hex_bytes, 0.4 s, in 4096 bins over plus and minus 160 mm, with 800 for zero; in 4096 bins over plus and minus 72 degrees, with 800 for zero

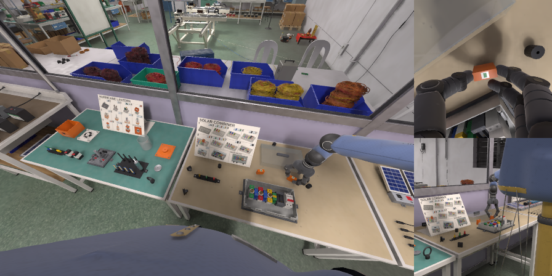R 551 858 379, 0 100 0, 66 0 -75, 32, tips 0 -28 176, 15 32 178, -15 21 176. Base. Camera 906, 0 77 64, 100 1 0

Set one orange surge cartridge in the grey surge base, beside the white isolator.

6EF8185C77EE8028CFE33800800800800800800800800800800800800
